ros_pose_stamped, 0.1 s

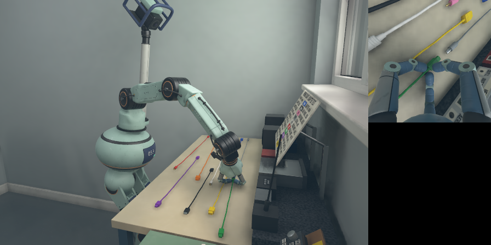R 554 -190 9, 1 57 -82, 87 40 30, 13, tips 0 -15 133, 13 7 133, -13 7 133. Base. Camera 692 -1206 487, -32 92 -21, 95 32 -3
pose: {position: {x: 0.5545, y: -0.1901, z: 0.0089}, orientation: {x: -0.479, y: -0.825, z: -0.263, w: 0.144}}
gripper: {position: 0.0132}
thumb: {thumb_x: 0.0000, thumb_y: -0.0147, thumb_z: 0.1333}
index: {index_x: 0.0126, index_y: 0.0073, index_z: 0.1330}
middle: {middle_x: -0.0126, middle_y: 0.0073, middle_z: 0.1328}
base: {forward: 0.0000, left: 0.0000, turn_left: 0.000}

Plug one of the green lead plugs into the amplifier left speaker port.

pose: {position: {x: 0.5545, y: -0.1901, z: 0.0049}, orientation: {x: -0.479, y: -0.825, z: -0.264, w: 0.144}}
gripper: {position: 0.0023}
thumb: {thumb_x: 0.0000, thumb_y: -0.0095, thumb_z: 0.1331}
index: {index_x: 0.0084, index_y: 0.0048, index_z: 0.1328}
middle: {middle_x: -0.0076, middle_y: 0.0044, middle_z: 0.1328}
